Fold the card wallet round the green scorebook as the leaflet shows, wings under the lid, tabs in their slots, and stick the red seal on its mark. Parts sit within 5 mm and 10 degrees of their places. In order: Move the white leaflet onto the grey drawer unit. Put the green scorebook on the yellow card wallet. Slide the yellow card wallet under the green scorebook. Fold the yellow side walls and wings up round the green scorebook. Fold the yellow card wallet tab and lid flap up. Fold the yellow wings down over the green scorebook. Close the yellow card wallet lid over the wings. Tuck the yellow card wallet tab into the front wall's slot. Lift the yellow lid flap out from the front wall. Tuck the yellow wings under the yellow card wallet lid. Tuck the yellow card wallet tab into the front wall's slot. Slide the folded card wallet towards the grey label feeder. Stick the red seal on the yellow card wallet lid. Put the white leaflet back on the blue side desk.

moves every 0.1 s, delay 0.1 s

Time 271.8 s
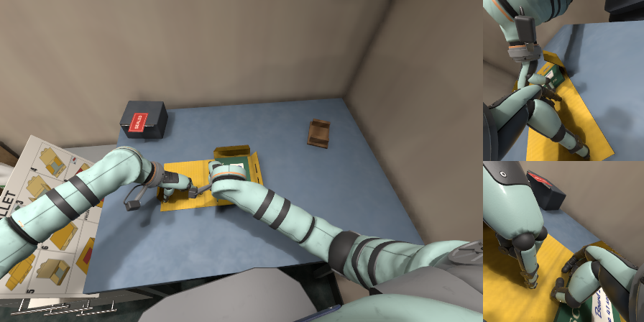C556 R480654338479598501488496599005t515527590i515552592m505536562e557621277 L461651324500600500403500474061t513511603i513411604m505463563e398595261 E483550

R508499501
R506499500
hold
R501499500i500500499
Li500501500
R500499500t499499501
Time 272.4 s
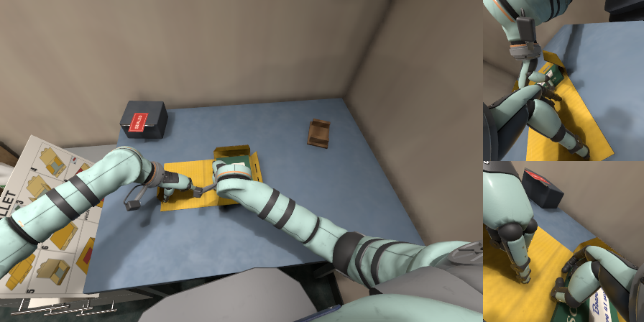C556 R482654338479598501488496599005t515526590i515552591m505536562e559621277 L461651324500600500403500474061t513511603i513411604m505463563e398595261 E483550

R498498499
R496495499 Lt501499500
R498489499t499500500
R503484500499500501500 Li500501500
R514479504497499503500t500501499 Li500502500
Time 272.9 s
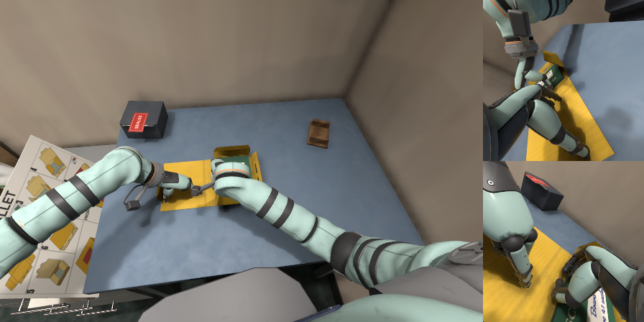C556 R482650338479598501488497599006t514526591i515552591m505536562e558621277 L461651324500600500403500474061t513511603i513411603m505463563e398595261 E483550

R525475508495498506500e522496506 Lt500498501i500504501
R531473510495498507500e526494508 Li500505502
R531473511494498508500e525493507 Li500507502
R530474511494498508500e524492508 Li500508502
R529475510494498507500 L499503499i500509502
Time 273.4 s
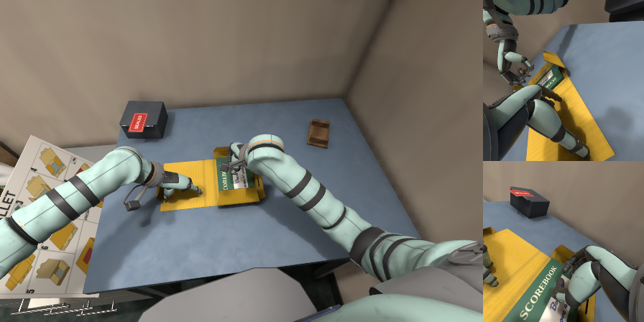C556 R497636343466594490485505599005t514527590i515552591m505536562e570618280 L461651324500600500403500474061t513511603i513412604m505463563e397595261 E483550

R527478509494498507500 Li500510502
R523481507493498507500 Li501511503
R516486505493498507500 Lt501497500i501513503
R510490504494498507500 L498503499t501496501
R505494502
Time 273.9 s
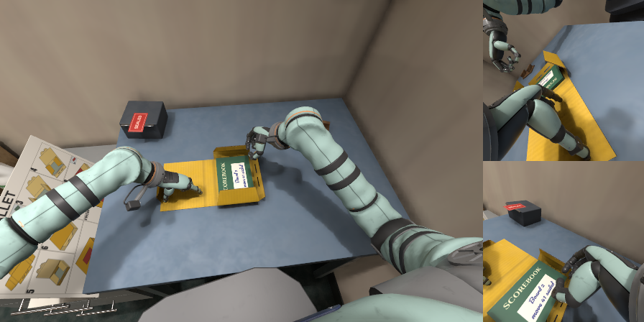C556 R507627346454586478479514597005t514527590i515552591m505536562e580614283 L461651324501600500403501474060t513511603i513414604m505463563e397595261 E483550

R501498500499500501500 Lt500496501
hold
Lt500495501
Lt500495501
Lt500495501
hold
R499499499 Lt500496500
Lt500497500
hold
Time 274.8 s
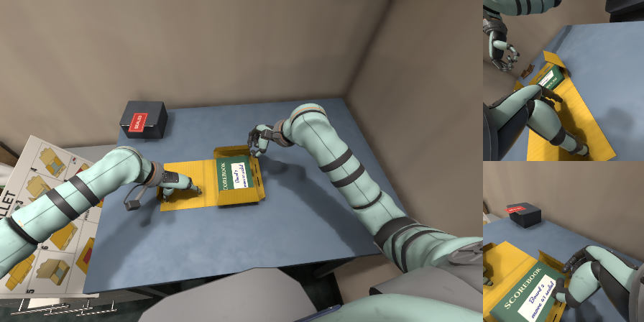C556 R507627346453585477479515597005t514527590i515552591m505536562e580614283 L461651324501600500403501474057t513508603i513415605m505463563e397595261 E483550

Li500512502
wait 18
Li501511502
hold
hold
hold
hold
hold
hold
hold
Lt500498500
hold
hold
hold
hold
hold
hold
hold
hold
hold
hold
Li500511502
hold
hold
Lt500498500
hold
hold
Rt500497503i499505503m500501502
Rt500482512i498519507m499506515
Rt500461511i499539506m497532533
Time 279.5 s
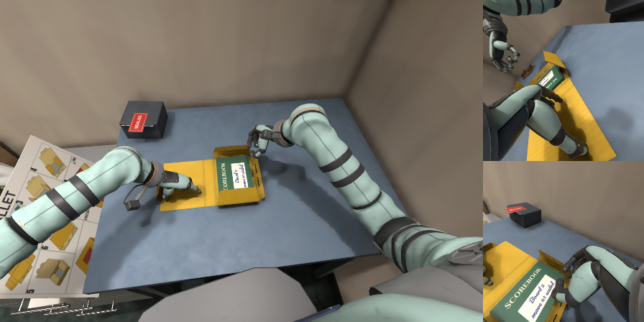C556 R507627346453585477479515597014t514522595i514559595m505538567e580614283 L461651324501600500403501475056t513508602i513415605m505463563e397595261 E483550

Rt499452498i502548496m497558529
Rt498461489i505534492m499562512 Lt500498500
Rt498478486i504520491 Li501511502
Rt499491492m501521494
Ri501504498m501510496
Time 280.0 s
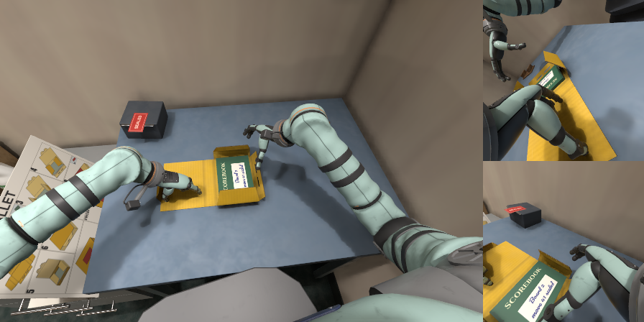C556 R507627346453585477479515597081t512470590i517609590m503605593e580614283 L461651324501600500403501474056t513508602i513415605m505463563e397595261 E483550

hold
R499499497500500499500m500501500
R496499493501500496500t500503503i500498502m500498502 Lt501498500
R494500489502500493500i500496503m500496503
R494500488502501492500t500504503m500498500
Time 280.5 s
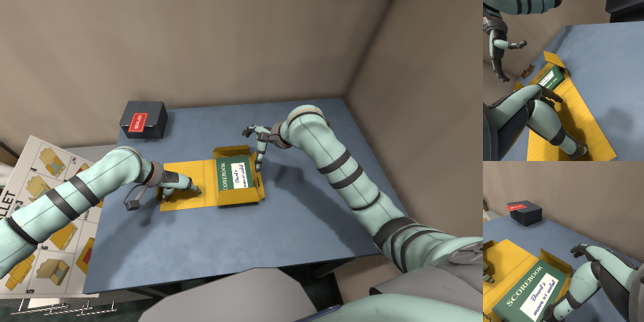C556 R506627344458588478480515597081t512471591i518608591m503608593e579614283 L461651324501600500403501474056t513508602i513415605m505463563e397595261 E483550

R493502488502501491500t500499500i500499501m500499501
R490507489503500488500t500502502i500496503m500496503
R489511491504500487500i500496503
R491513496503500489500t500503502i500496503m500496503
R492514500502500491500t500503502i500496503m500496503
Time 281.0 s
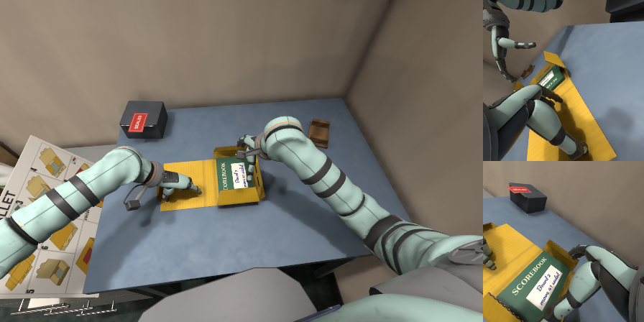C556 R502632339477596484484513598081t512474594i518603595m503603596e574615285 L461651324501600500403501474055t513507602i513415605m505463563e397595261 E483550

R492515501502501492500t500503502i500497503m500496503 Lt501499500
R492517502503501493500t500503502i500496503m500496503
R492522508503500493500t500503502 Lt502499500
R493523512502500494500t500503502
R495518512t500503502i500499501 Lt502499501
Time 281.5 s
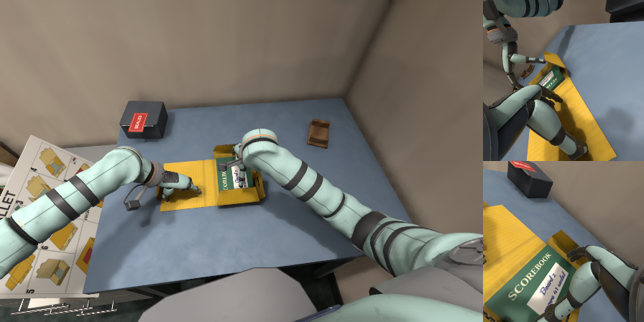C556 R499644343491599488487511598081t513479597i518598599m504598600e568616287 L461651324501600500403501474055t514507602i513415605m505463563e397595261 E483550

R498512510t500505502i500494502m500497501 Li500511502
R500508505501500500500t500500501i500499500m500500501
R500505501t500498499m500501500
R500502498t500499500i500503499 Lt502499500
R500501497
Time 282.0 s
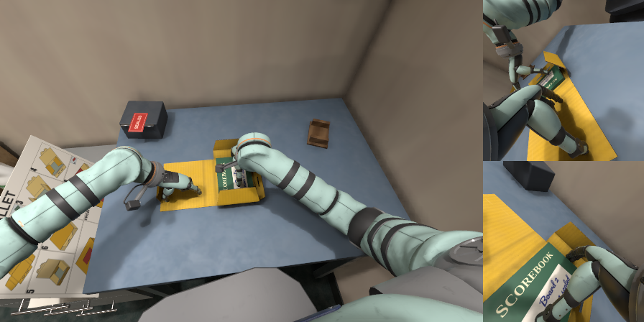C556 R498648346491599489487510599081t513480598i518597599m504599600e567615288 L461651324501600500403501475055t514507602i513416605m505463563e397595261 E483550

R500500497
R500500497
Lt503499500
Rm500498501
hold
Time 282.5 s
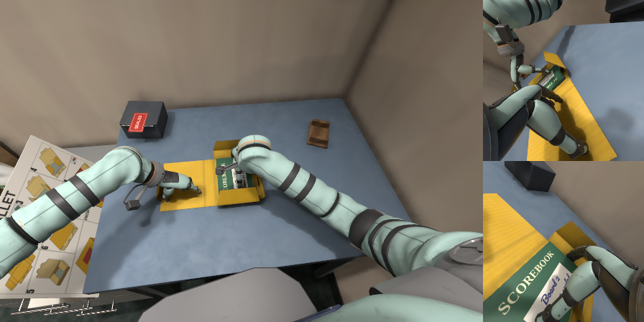C556 R498649345491599489487510599081t513481599i518598599m504600600e568616287 L461651324501600500403501475055t514507602i513416605m505463563e397595261 E483550

Rm500497501
hold
hold
R500499498m499497502
R500498496
hold
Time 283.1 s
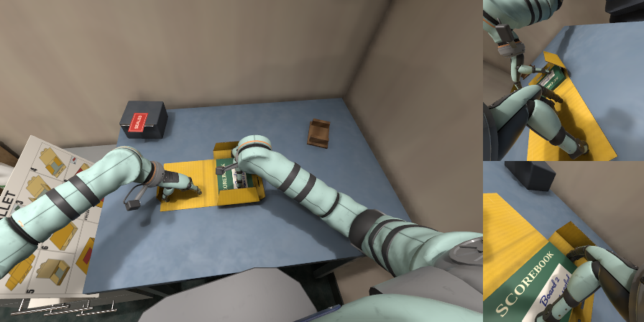C556 R498649344491599489487510599081t513481599i518598599m503598601e568616287 L461651324501600500403501475055t514507602i513416605m505463563e397595261 E483550

R500498498
R500493499m500499500
R501487497500500501500
R504479491498500506500m501501499
R508472486496500511500t500498498i500502498m501504497
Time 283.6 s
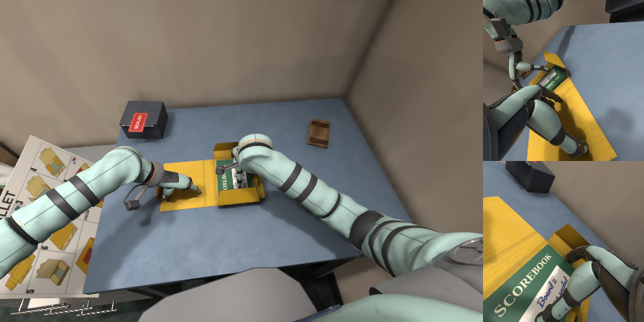C556 R499645343489599488487510599081t512481599i518598599m503597601e569616285 L461651324501600500403501475055t515507602i513416605m505463563e397595261 E483550

R512466487496499514500t500496497i500504498m500505497e521498493
R513465491496499515500t500497498i500502498m500503498
R512471500496499514500t500494496i500506496m500506496
R509479509496499513500t500497498i500502498m500503498 Li501510502
R505491516496499512500t500493494i500507494m500507494
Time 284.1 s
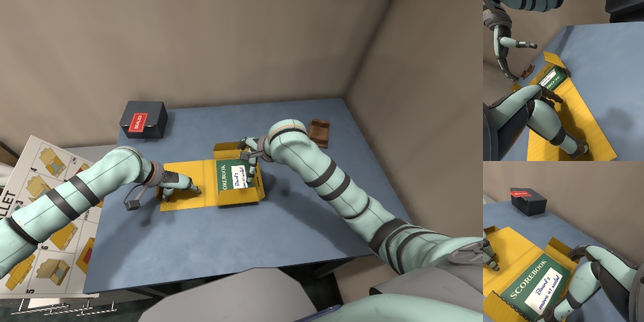C556 R504628339464592481482513598081t513476595i518603595m503603597e579614283 L461651324501600500403501475055t515507602i513416605m505463563e397595261 E483550

R502501519496499511500t500494494i500506495m500506495
R501502513498500507500
hold
hold
hold
